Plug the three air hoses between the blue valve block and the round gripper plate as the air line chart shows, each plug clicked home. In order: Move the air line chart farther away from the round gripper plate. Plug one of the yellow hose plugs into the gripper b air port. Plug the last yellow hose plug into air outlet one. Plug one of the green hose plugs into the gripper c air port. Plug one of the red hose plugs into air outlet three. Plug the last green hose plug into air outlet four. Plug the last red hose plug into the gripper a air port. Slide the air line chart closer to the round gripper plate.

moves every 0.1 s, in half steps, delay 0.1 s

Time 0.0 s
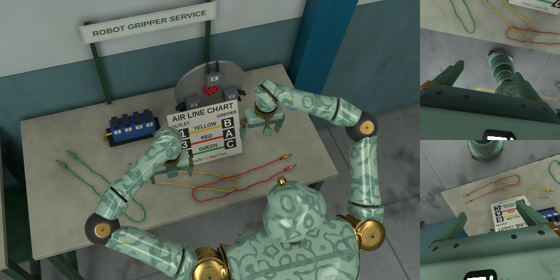C559 R552802438500600500403500474110e621759418 L480815401500600500597500525110e439778345

hold
R500506500 L500506500
R500520500e500518504 L500520500e501510498
R499536502e500534507 L499536502e501522498
R501546503e502540508 L499544502e500532500
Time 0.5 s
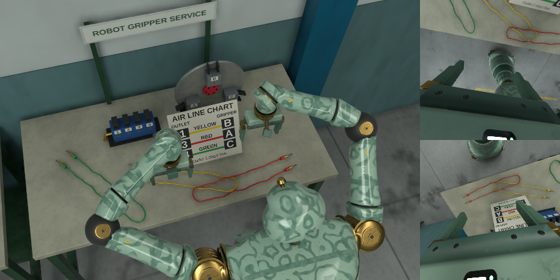C559 R552807438500600500403500474110e621763420 L480820401500600500597500525110e439781345

R502540501e503538507 L500540500e498534499
R502526497e503530507 L502526497e498526499
R501508494 L503508495e501510498
Le500498496
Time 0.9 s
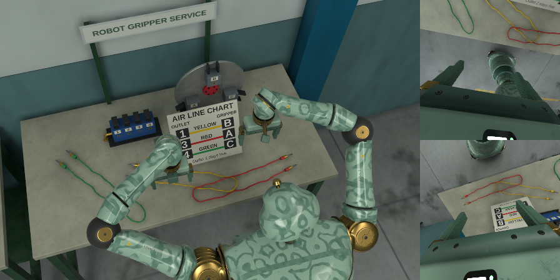C559 R552813438500600500403500474110e622769421 L480826401500600500597500525110e439786344

hold
R501500498
hold
hold
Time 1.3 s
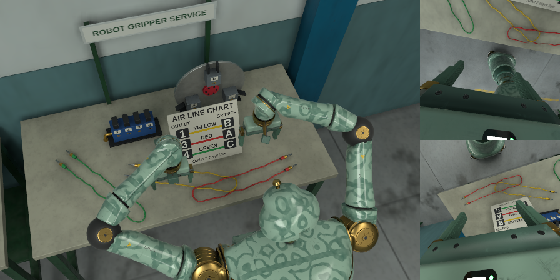C559 R552813438500600500403500474110e622769421 L480826401501600500597500525110e439786344

B502500499
B504501498
L499500502 B507501496
B511501495
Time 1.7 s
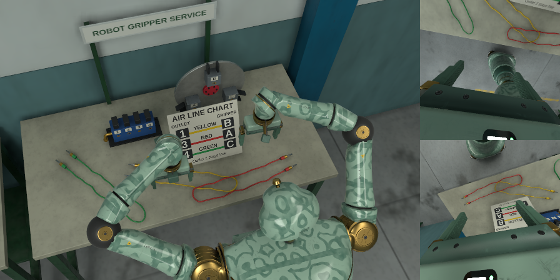C559 R552813439500600500403500475110e622769422 L480825403501600500597500525110e439786347

B514501493
B516502492
B518502491
B521502489
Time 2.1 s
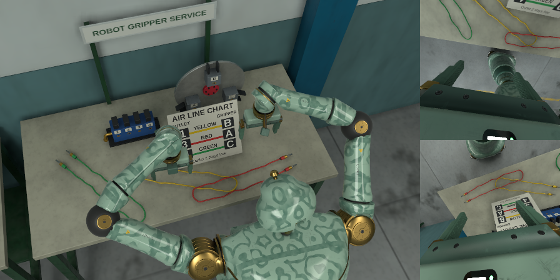C559 R553813446500600500403500477110e622769427 L479826412501600500597500522110e437786356

B523503488
B524503488
B526503487
B527503487
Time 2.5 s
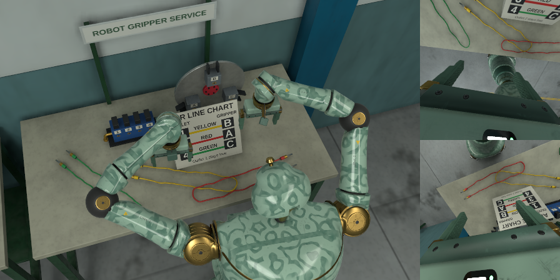C559 R553813457500600500402500481110e622769435 L479826425501600500598500519110e434786371

B527503486
B527502486
B527503486
B527503487
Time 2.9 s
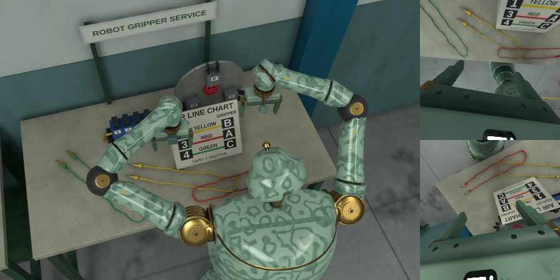C559 R555813469500600500401500485110e622769444 L479825440500600500599500514110e432786388

B526503487
B525502488
B523502489
B521502489
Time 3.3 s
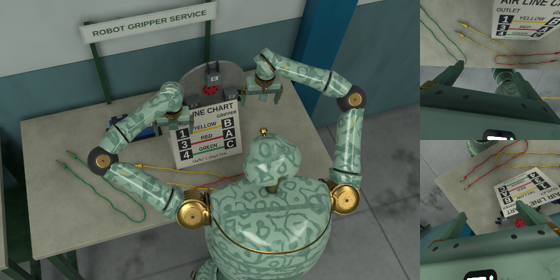C559 R556813480500600500401500489110e623769453 L479826454500600499599500511110e431786404

B518502490
B516502492
B513502494
B510501495
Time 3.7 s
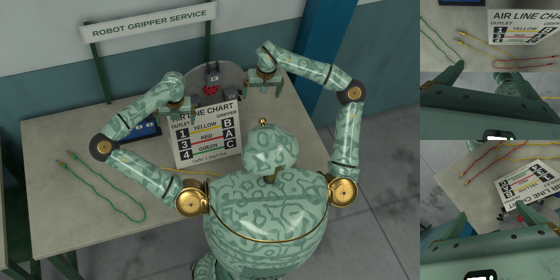C559 R558813487500600500400500491110e623769458 L480826463500600499600500508110e430786414

B508501496
hold
hold
hold
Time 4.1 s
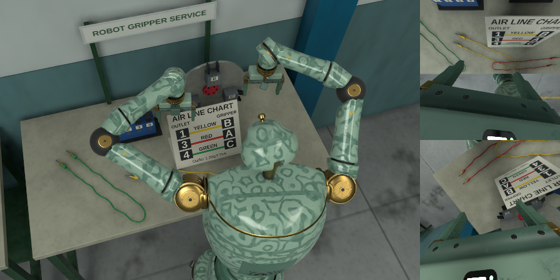C559 R558813489500600500400500492110e623769459 L480826466500600499600500508110e430786417

hold
hold
hold
hold
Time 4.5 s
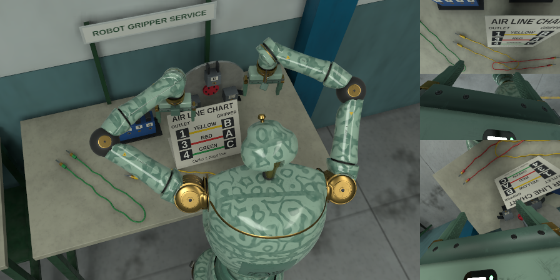C559 R558813489500600500400500492110e623769459 L480826466500600500600500508110e430786417

hold
R505514504489512502460
R511532511477526504460
R514544518467536507460
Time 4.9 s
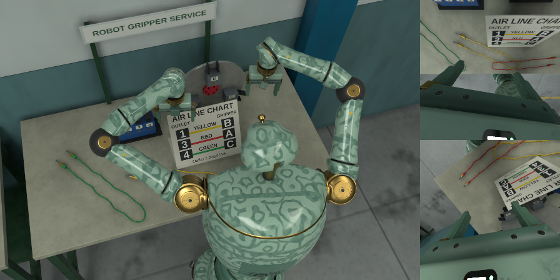C559 R559816490498600491400498502070e624772462 L480826465500600500600500508110e430786417

R516548521463542507480
R513550518461544506500
R511548517461544506500
R508548518461542506500
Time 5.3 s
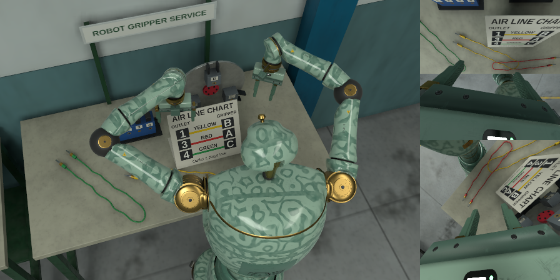C559 R562827494486593466406498534050e626784468 L480826465500600500600500508110e430786417

R504546519460542508500
R502544518460544508500
R500544517461544506500
R498542516463544507500
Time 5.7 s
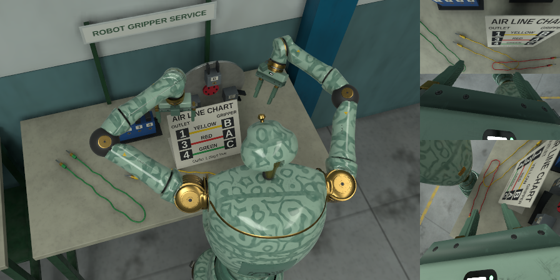C559 R562837498466578447422508562050e629798473 L480826465500600500600500508110e430786417

R495542518463544507500
R492548521463542507500
R488558525463540507500
R483568528465540508500
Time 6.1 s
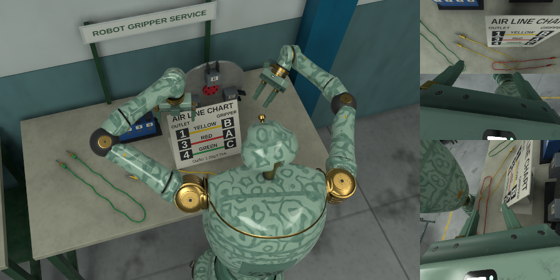C559 R561848503445560442444525579050e632812475 L480826465500600500600500508110e430786417

R476574529466540506500
R470574527466538506500
R465568523467536507500
R468554518474530505500
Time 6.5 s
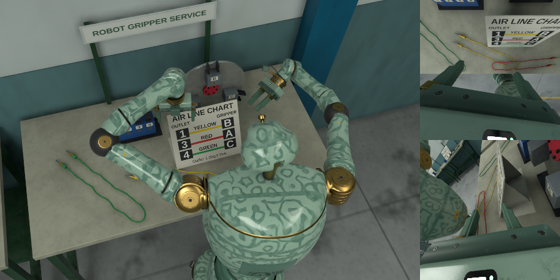C559 R555864509426542447466545583050e628828475 L480826465500600500600500508110e430786417

R473538513483522504500
R484520507491512501500
hold
R498498499502502501500
